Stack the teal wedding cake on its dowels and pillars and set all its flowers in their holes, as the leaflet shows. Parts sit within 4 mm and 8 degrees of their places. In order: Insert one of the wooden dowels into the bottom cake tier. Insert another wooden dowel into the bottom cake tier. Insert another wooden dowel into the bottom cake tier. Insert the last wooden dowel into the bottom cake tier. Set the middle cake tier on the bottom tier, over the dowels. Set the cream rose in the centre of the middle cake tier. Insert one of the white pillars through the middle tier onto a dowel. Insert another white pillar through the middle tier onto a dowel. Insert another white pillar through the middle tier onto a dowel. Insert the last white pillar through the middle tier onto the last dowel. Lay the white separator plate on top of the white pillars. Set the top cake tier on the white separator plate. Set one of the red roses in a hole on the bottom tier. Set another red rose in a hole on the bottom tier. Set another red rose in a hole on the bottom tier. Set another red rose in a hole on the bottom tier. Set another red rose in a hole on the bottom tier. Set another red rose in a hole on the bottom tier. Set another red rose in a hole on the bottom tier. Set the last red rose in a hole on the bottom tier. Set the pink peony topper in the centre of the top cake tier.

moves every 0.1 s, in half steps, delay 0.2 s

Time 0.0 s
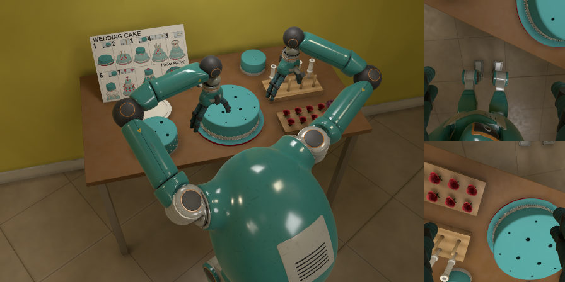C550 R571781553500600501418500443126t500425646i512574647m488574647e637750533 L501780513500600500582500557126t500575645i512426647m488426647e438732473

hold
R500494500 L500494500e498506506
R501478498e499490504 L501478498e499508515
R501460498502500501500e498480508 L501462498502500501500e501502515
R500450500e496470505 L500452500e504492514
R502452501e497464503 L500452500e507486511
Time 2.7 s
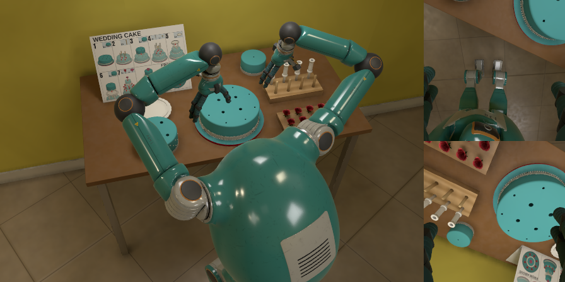C550 R562769564494595531427517434126t500425646i512574647m488574647e635738534 L501767513500600500582500557126t500575645i512426647m488426647e439731477

R456476532543474503500
R452470531547472503500
R448462530549470503500
R445456526549470505500
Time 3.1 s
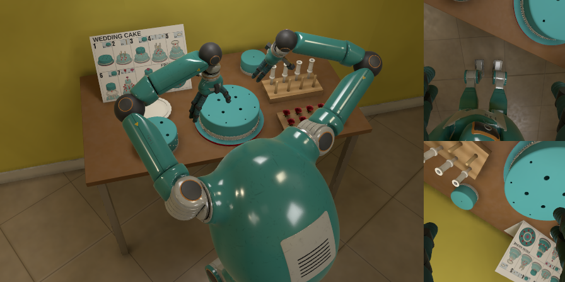C550 R553764572485582556439536430126t500425646i512574647m488574647e634736535 L501767513500600500582500557126t500575645i512426647m488426647e439731477

R443452521548470507500
R441448519549472512500
R441446514545472517500
R440448510539472521500
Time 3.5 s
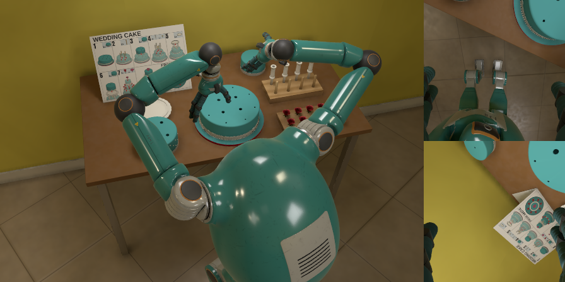C550 R541755578467556576453560435126t500425646i512574647m488574647e633735535 L501767513500600500582500557126t500575645i512426647m488426647e439731477

R440452510533472528500
R441460508527472534500e504514508
R442472504517470537500e503510503
R439482501506464540500e501502503
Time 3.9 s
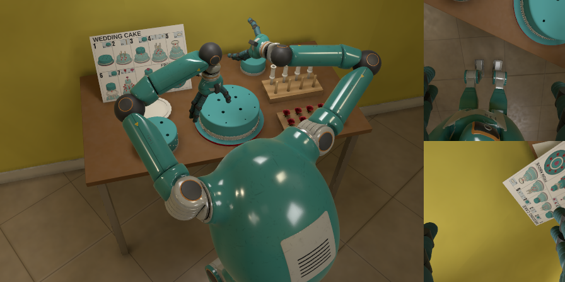C550 R527742580445526579455570445126t500425646i512574647m488574647e633736535 L501767513500600500582500557126t500575645i512426647m488426647e439731477

R440494497493460542500e495492503
R442504492483456539500e490482499
R445506487478454535500
R452504480478452529500e476462496
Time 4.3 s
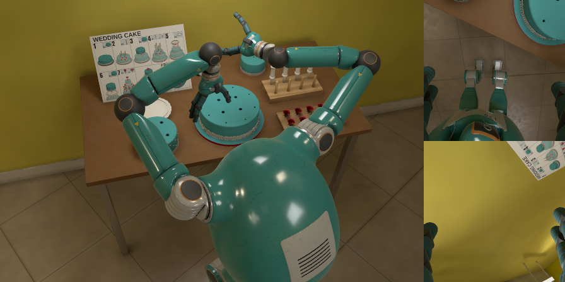C550 R513738579422503563450559436126t500425646i512574647m488574647e633736536 L501767513500600500582500557126t500575645i512426647m488426647e439731477

R459508472482450522500
R464502463484444518500e471474505
R470514457484440512500
R469526441489432503500
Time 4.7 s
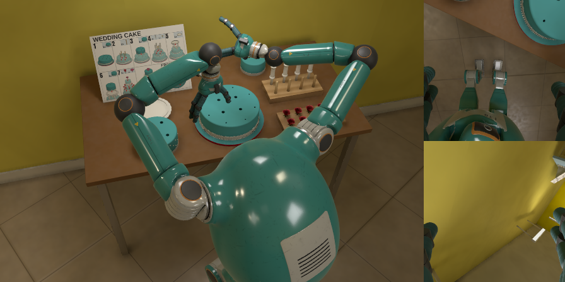C550 R503738575407492537463540416126t500425646i512574647m488574647e629731536 L501767513500600500582500557126t500575645i512426647m488426647e439731477

R469546427492424491500
R470564410500420479500
R473580397513422466500
R479578403525434462500
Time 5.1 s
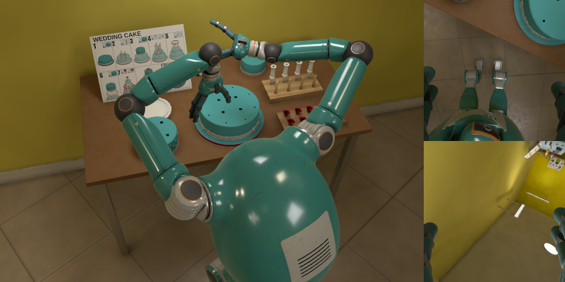C550 R499738569401487511485534407126t500425646i512574647m488574647e623727537 L501767513500600500582500557126t500575645i512426647m488426647e439731477

R486556426529454469500
R491544443531464474500
R498542453531468474500
R502542461531472474500
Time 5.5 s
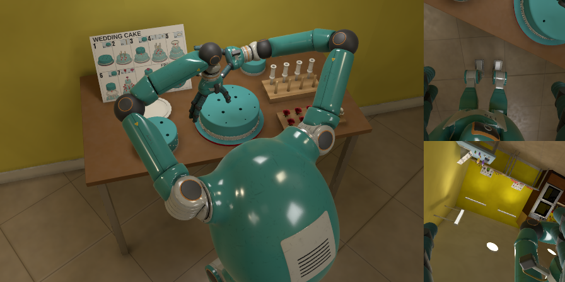C550 R495753550407511466535545418126t500425646i512574647m488574647e608715537 L501767513500600500582500557126t500575645i512426647m488426647e439731477

R508544469531474474500
R514544477530476472500e467478485
R519542487530478472500e485492495
R523538495530480472500e494500500
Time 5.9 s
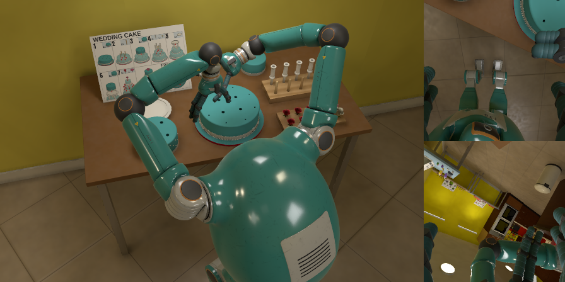C550 R496763541420538453560552440126t500425646i512574647m488574647e598707533 L501767513500600500582500557126t500575645i512426647m488426647e439731477

R527534502530482472500e496500499
R529532509528484471500
R531526514528486471500e513490485 Le502502501
R530522518531486464500e514490482
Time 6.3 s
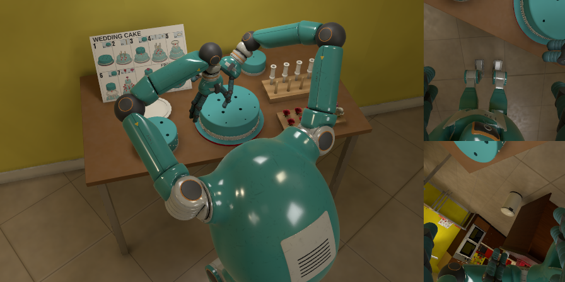C550 R501772540438563453579549462126t500425646i512574647m488574647e596706532 L501767513500600500582500557126t500575645i512426647m488426647e439731477

R530522524535486450500
R526508530541484440500e513478485 Le504500499
R524510529540484427500e511482487
R521504532542484417500e514498482
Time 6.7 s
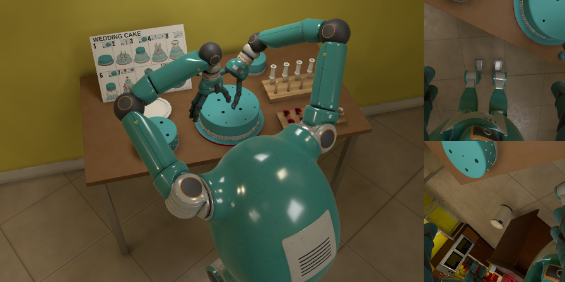C550 R509777543440569461580553471126t500425646i512574647m488574647e598700530 L501766513500600500582500557126t500575645i512426647m488426647e439729477

R531500540547484408500e520486477 Le502504501
R524482535543484400500e521490475
R528492536542486390500e518486478 Le501510504
R515474532541486385500e519490475
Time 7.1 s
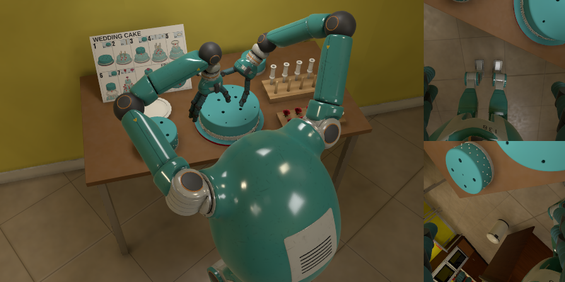C550 R517779549439574471579556477126t500425646i512574647m488574647e600693529 L501766513500600501582499557126t500575645i512426647m488426647e439730477

R517484533538490376500e518504478
R510466526535492373500e518502476
R511466525532494368500e512486483 Le498498506
R502464520529494364500e511498487 Le499504510
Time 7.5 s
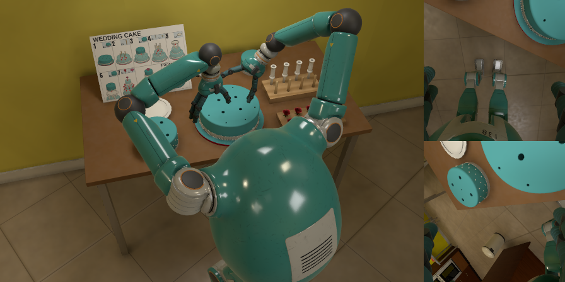C550 R524781555439577482579558482126t500425646i512574647m488574647e603690526 L501767513500600500582500557126t500575645i512426647m488426647e439732477

R500478519524496361500e530498486 Le493512515
R491462516520496361500e533508488 Le491490514
R491478510515500358500e528524498 Le487506521
R489462513e532518492 L500496500e489496520
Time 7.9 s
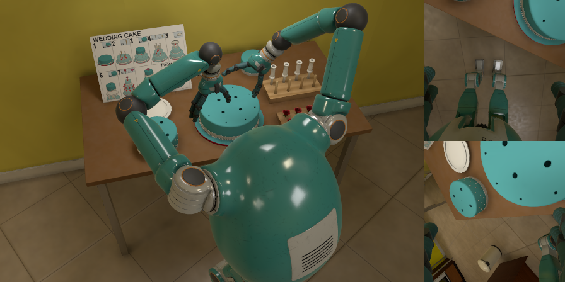C550 R529778559440580494580559487126t500425646i512574647m488574647e605684523 L501765513500600501582499557126t500575645i512426647m488426647e441730475

Re532518493 Le489494520
Re531520495 Le489496520
Re531520495 Le489498520
Re531520495 Le489498520
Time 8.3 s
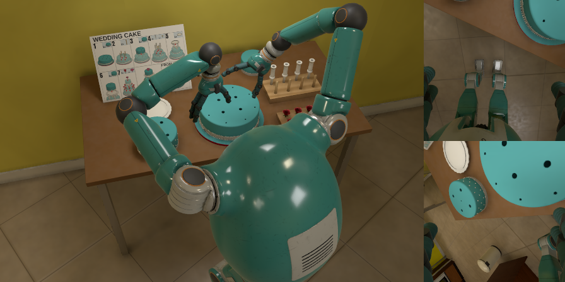C550 R530779559440580493580558486126t500425646i512574647m488574647e605684524 L501767512500600500582500557126t500575645i512426647m488426647e440732475

Re531520495 Le489496520
Re531520495 Le488496519
Re531520495 Le488496519
Re508506488 Le489498520
Re508506488 Le489498520
R500500500500500500500
hold
R502496507503502503500
R505488516506506506500
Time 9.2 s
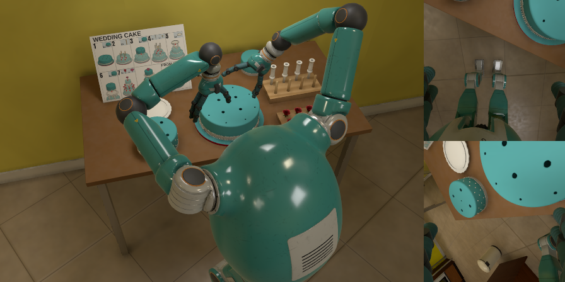C550 R530779559440580493580558486126t500425646i512574647m488574647e605684524 L501767512500600500582500557126t500575645i512426647m488426647e440732475

R508480528510508509500
R511474537513512513500
R517468545516516516500e538504487
R521466551518518516500
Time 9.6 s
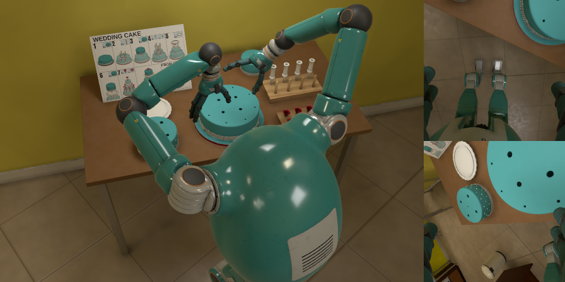C550 R531776564436577501576563486126t500425646i512574647m488574647e608685523 L501767512500600500582500557126t500575645i512426647m488426647e440732475

R528464555520520517500
R531464559521524519500
R535470560521526519500e562530491
R538478557519526519500e559536494
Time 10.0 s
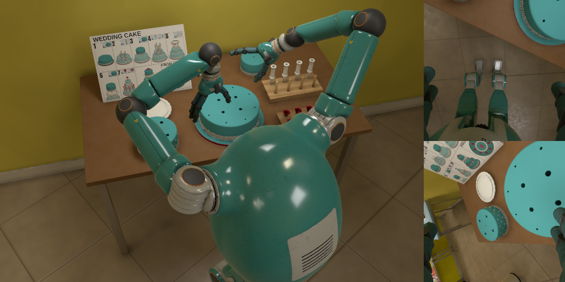C550 R535769575428567520565574485126t500425646i512574647m488574647e618687520 L501767512500600500582499557126t500575645i512426647m488426647e440732475

R536486552516526516500
R532498544513526513500
R528512538509524511500
R518524529506522508500
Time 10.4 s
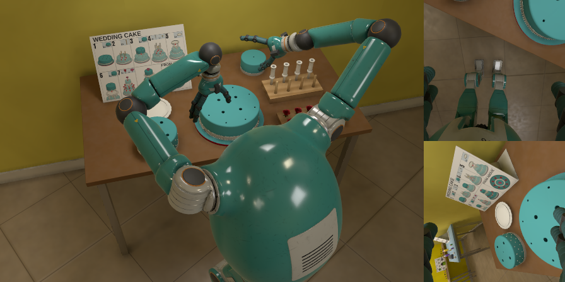C550 R543764588427553542552584484126t500425646i512574647m488574647e632694519 L501767512500600500582499557126t500575645i512426647m488426647e440732475

R506532519501518503500e529564520
R494540506498514499500e519562525
R482548496495510496500e509560530
R476552490494506492500
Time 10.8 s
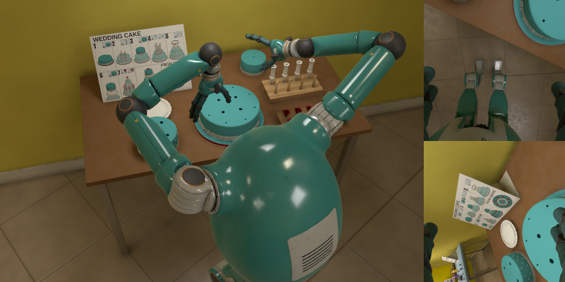C550 R545770593431549553546586479126t500425646i512574647m488574647e641708522 L501767512500600500582500557126t500575645i512426647m488426647e440732475

R470556482494500487500
R468552475494496486500e487544534
R466544470494494486500e481532532
R464540467495492484500e477528531
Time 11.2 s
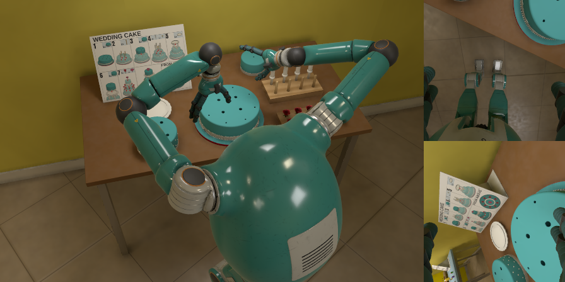C550 R540782590436556552552582475126t500425646i512574647m488574647e641721529 L501767512500600500582500557126t500575645i512426647m488426647e440732475

R468542469495492484500e476526528
R475528473496492486500 Le499500502
R478516476497492491500
R487510483498494493500
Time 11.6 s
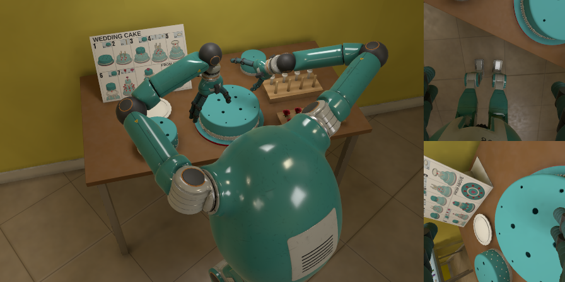C550 R533791583440565547562574476126t500425646i512574647m488574647e637727535 L501767512501600500582500557126t500575645i512426647m488426647e440733475

R492516487498496493500
R495504496
hold
hold
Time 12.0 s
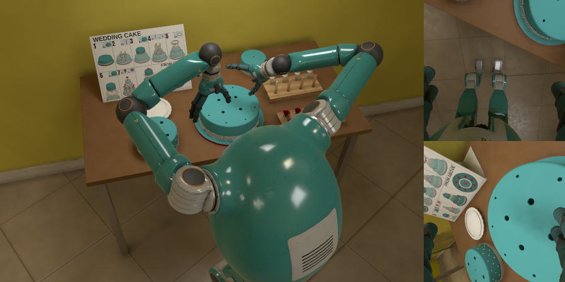C550 R530793579442569543567571477126t500425646i512574647m488574647e634729538 L501767512500600500582500557126t500575645i512426647m488426647e440732475

R503506497496500494500t500502500i500499500m500499500 L490510497500496500500e490492491
R508516496490500486500t500510500i500490500m500490500 L477522493499492502500e474482477
R511532497481498473500t500512500i500488500m500488500 L455536483500484500500e454474460
R515546492471496461500t500511500i500489500m500489500 L432550476500478500500e437474442
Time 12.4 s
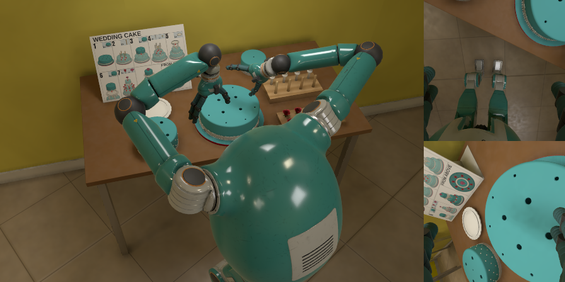C550 R531794579444572542569568476126t500426646i512573647m488573647e633730539 L500768512500600500581500559126t500575645i512426647m488426647e439731474

R516554488465492453500t500508499i500490499m500490499 L414554468500474500500e428494430
R519556487462492448500t500506500i500489500m500489500 L403550462500474500500e428516422
R517558487464492448500t500506500i500489500m500489500 L395546460500474500500
R514548488468492456500t500506500i500488500m500488500 L391534459502474501500
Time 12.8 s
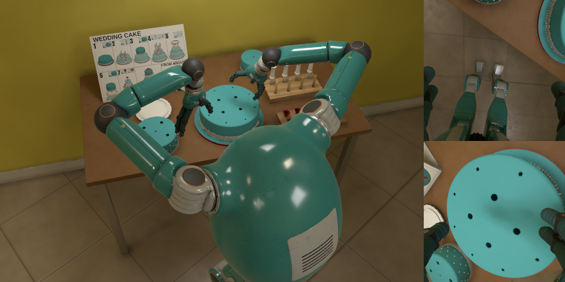C550 R535805577469592522587537468101t500440646i512558647m488558647e626733544 L484779506500600500570500571126t500575645i512426647m488426647e427727463

R512538489475494467500t500507500i500489500m500489500 L391530454499476502500
R508522494486496479500t500508500i500489500m500489500e462508515 L391522454499476502500
R504510499495498490500t500508500i500488500m500488500 L390518456500476500500
Rt500509500i500488500m500488500 L388518455500476500500
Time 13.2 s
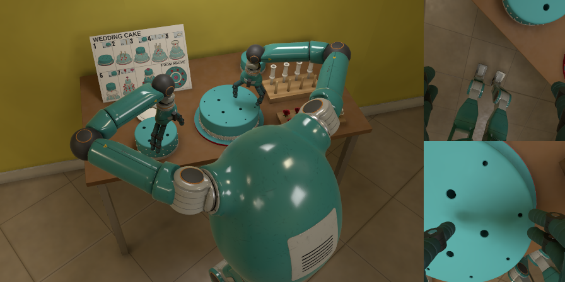C550 R539814574497600501595503469081t500447646i512545647m488545647e612740552 L461786497499600500556500583126t500575645i512426647m488426647e413732443

Rt500509500i500488500m500488500 L388518455498478499500
Rt500509500i500488500m500488500 L390518456498478499500
Rt500510500i500488500m500488500 L400518459500478500500
Rt500512500i500488500m500488500 L411516465500478500500
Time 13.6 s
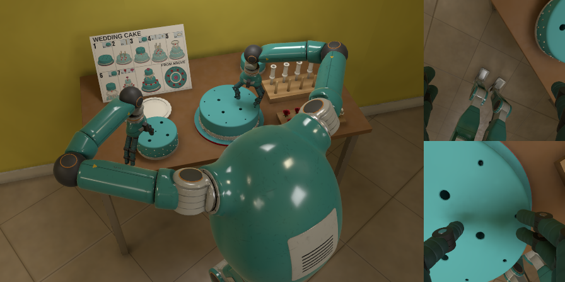C550 R539815574500600500595500469057t500457646i512531647m488531647e610739552 L436790487500600500540500592126t500575645i512426647m488426647e407732421

Rt500512500i500494500m500494500 L435510475499484502500
Rt500513500i500495500m500495500 L461506485499492502500
Rt500513500 L483502494
Rt500507498i500493498m500493498 L494500498500498500500
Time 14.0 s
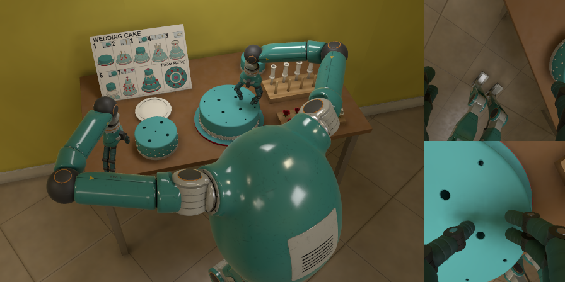C550 R539815574499600500595501469032t500471646i512520647m488520647e610739552 L419793480500600500527500596126t500575645i512426647m488426647e406732407

Rt500503500i500499500m500499500 L500500500
Rt500502500
hold
hold
B503498497
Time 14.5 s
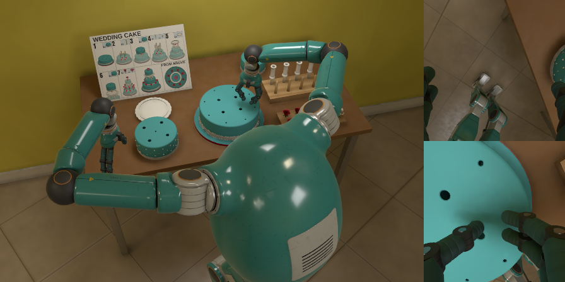C550 R539815574499600500595501469020t500480646i512517647m488517647e610739552 L418793480500600500526500596126t500575645i512426647m488426647e406732406

B513492488
B525485476
B537477465
B545472458
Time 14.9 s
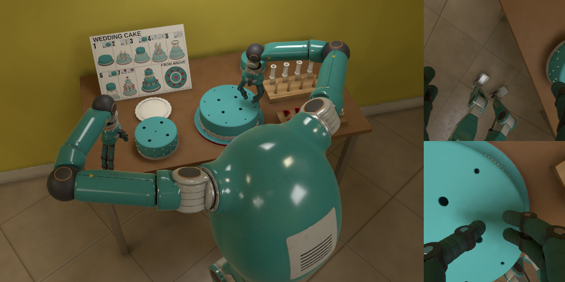C550 R542814577499600501594501467019t500481646i512517647m488517647e611739554 L419793485500600500529500596126t500575645i512426647m488426647e405732410

B548469455
B546470456
B540474461
B531481470
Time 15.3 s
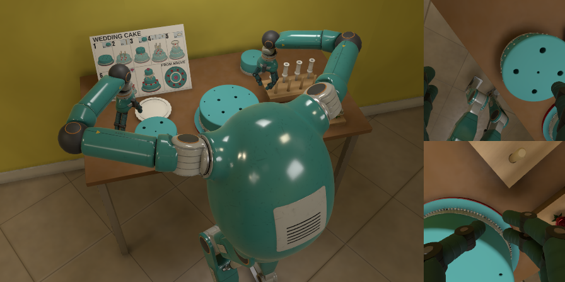C550 R561815600500600500589500455019t500481646i512517647m488517647e625739566 L427794525500600500541500591126t500575645i512426647m488426647e403732448

B519488481
hold
hold
hold
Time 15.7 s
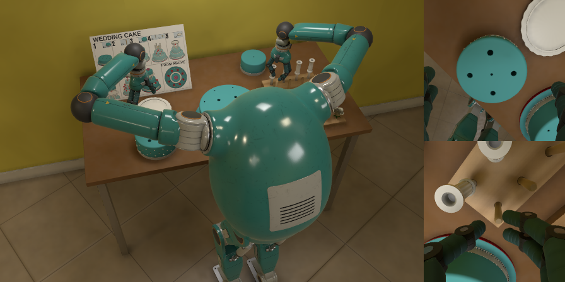C550 R574815613499600500586500448019t500481646i512517647m488517647e637739575 L434794549500600499548501588126t500575645i512426647m488426647e405732478

hold
hold
hold
hold
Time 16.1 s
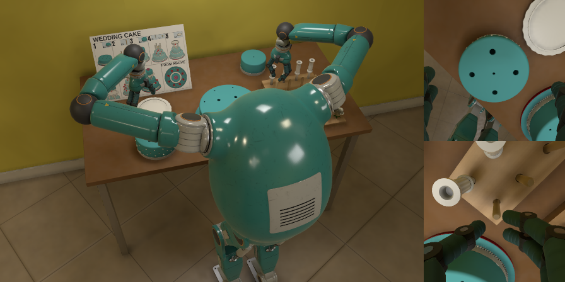C550 R573815611500600500586501449019t500481646i512517647m488517647e637739574 L434793547500600500547500588126t500575645i512426647m488426647e405732478

hold
hold
R500518500e503518505 Le496512501
R498534499t500504500i500495500m500495500
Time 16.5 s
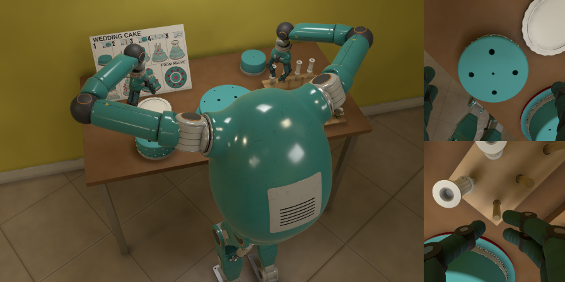C550 R573815611500600500586501449019t500481646i512517647m488517647e637739574 L434793547500600500547500588126t500575645i512426647m488426647e405732478

R499540497t500505500
R499524504t500505500i500494500m500494500
R501528498t500505500i500494500m500494500
Rt500505500i500494500m500494500
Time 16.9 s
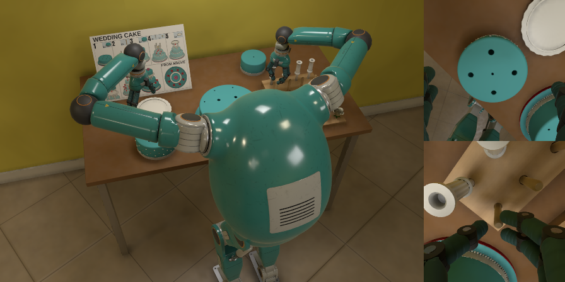C550 R573821612499600501586501448012t500485646i512514647m488514647e637743575 L434793547499600500547500588126t500575645i512426647m488426647e405733478

Rt500505500i500494500m500494500
Rt500505500i500494500m500494500
Rt500503498i500498498m500497498
Ri500498498
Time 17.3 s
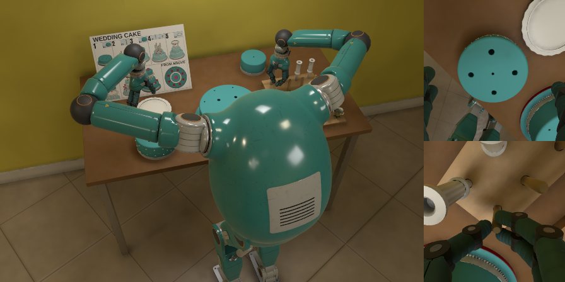C550 R573823611499600500586501449002t500489646i512508647m488508647e637745576 L434793547500600500547500588126t500575645i512426647m488426647e405733478

R500498500
R500486500
R498468499
R494442494500498500500
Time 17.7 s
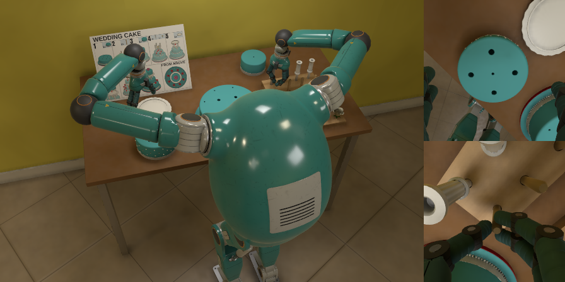C550 R573823611499600500586501449001t500490645i512508646m488508646e637745576 L434793547500600500547500588126t500575645i512426647m488426647e405733478

R483422486498494499500
R460416468501484498500
R434424449501474498500
R420438436500468500500
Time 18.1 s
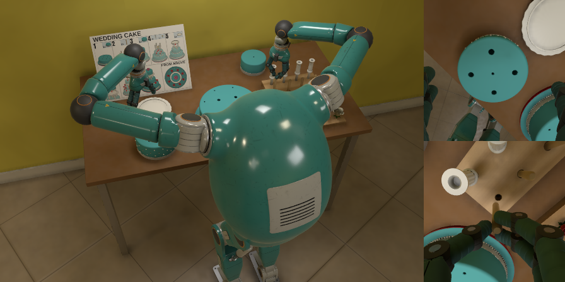C550 R571809609500600500587500451001t500490645i512508646m488508646e637740575 L434793547500600500547500588126t500575645i512426647m488426647e405733478

R413452432500466500500e447486527
R408466428500466500500e433490531
R406478426498466499500
R404490425498466499500
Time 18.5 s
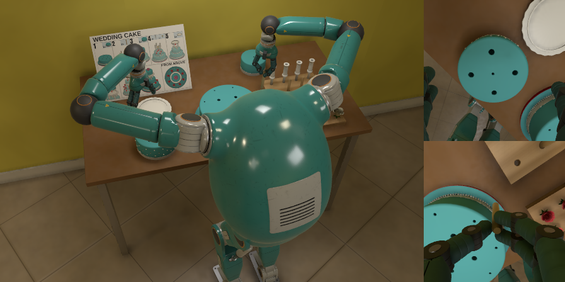C550 R553797595500600502596500474001t500490645i512508646m488508646e629736580 L434793547500600500547501588126t500575645i512426647m488426647e405733478

R402496426497466501500
R402500426497468501500
R404500427497470501500
R411506431497470501500
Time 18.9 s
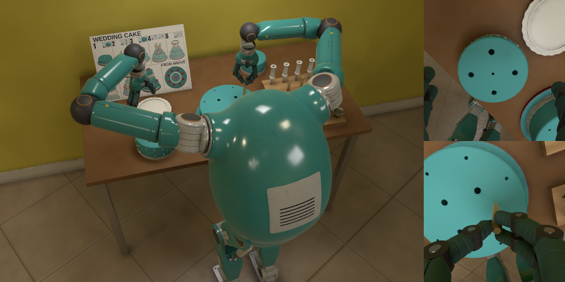C550 R533795579500600501600500499001t500490645i512508646m488508646e610737586 L434793547500600500547501588126t500575645i512426647m488426647e405733478

R423512439497474501500
R445514457499480502500
R466510476499488502500
R485506489
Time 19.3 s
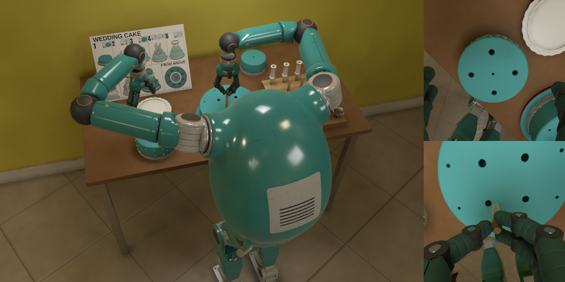C550 R515796565501600500598499520001t500490645i512508646m488508646e589740588 L434793547500600500547501588126t500575645i512426647m488426647e405733478

R497502497500498500500e496494499
hold
hold
R501502503
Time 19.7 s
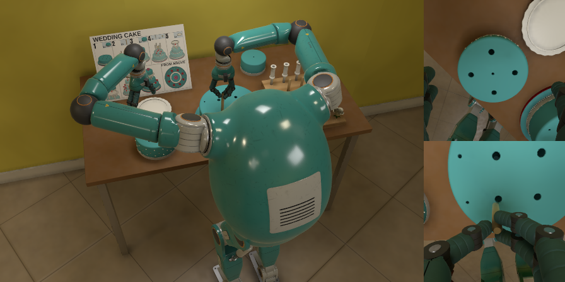C550 R512797563500600500597500524001t500490645i512508646m488508646e583741587 L434793547500600500547500588126t500575645i512426647m488426647e405733478

R503502505503500499500
R502502507505500497500
R503502505
hold
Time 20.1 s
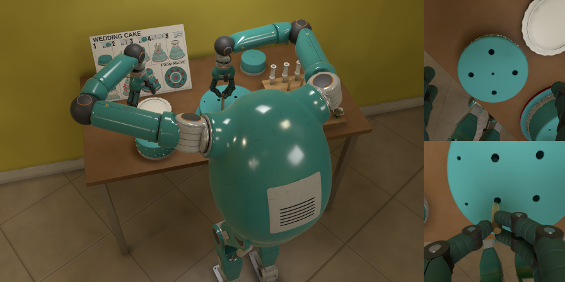C550 R512798564501600501597499524001t500490645i512508646m488508646e584740587 L434793547500600500547500588126t500575645i512426647m488426647e405733478

R501500503501500498500
hold
hold
hold
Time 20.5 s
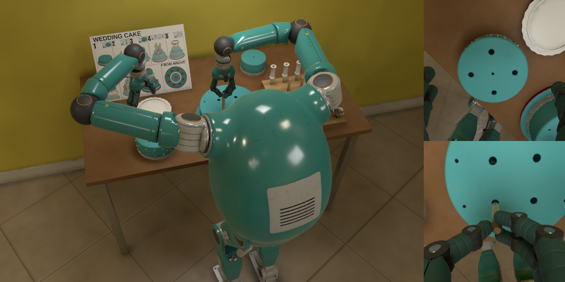C550 R513798565502600502597497524001t500490645i512508646m488508646e583740587 L434793547500600500547500588126t500575645i512426647m488426647e405733478

R500512500502500501500e498520508 Le497512501
R501526498e496526507
R501540498
R497540501
R501570498
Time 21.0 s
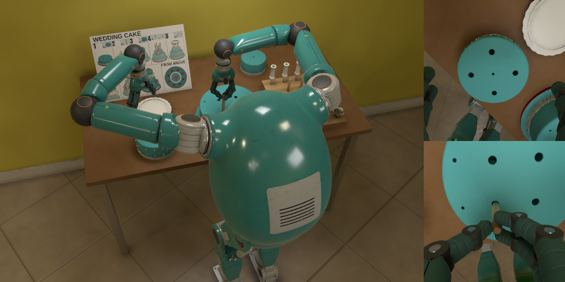C550 R513802564503600503597497524001t500490645i512508646m488508646e583744588 L434794547500600499547501588126t500575645i512426647m488426647e405735479

R500580500
R502568501
R502546501
R500522500
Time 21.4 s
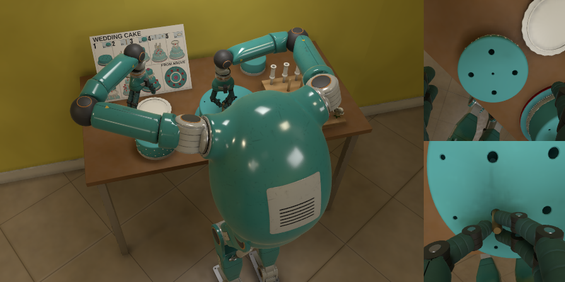C550 R513814564502600503597497524001t500490645i512508646m488508646e582751588 L434793547500600500547500588126t500575645i512426647m488426647e405735478

R500508500
R500502500
hold
hold
